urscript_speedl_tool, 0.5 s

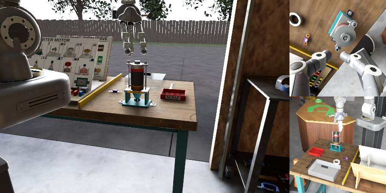R -65 93 830, 0 100 0, 28 0 -96, 17, tips 0 -25 175, 30 123 158, 0 15 177, -30 123 158. Base. Camera 329, 0 34 94, 100 -1 0

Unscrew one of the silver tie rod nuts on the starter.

speedl(in_tool([-0.001, 0.001, 0.054, 0.00, 0.01, 0.14]), a=5)
rq_move(229)
set_thumb([0.000, 0.004, 0.002])
set_index([0.000, 0.000, 0.002])
set_middle([0.000, -0.001, -0.001])
set_ring([0.000, 0.000, -0.001])
set_base([0.000, 0.000, 0.000])
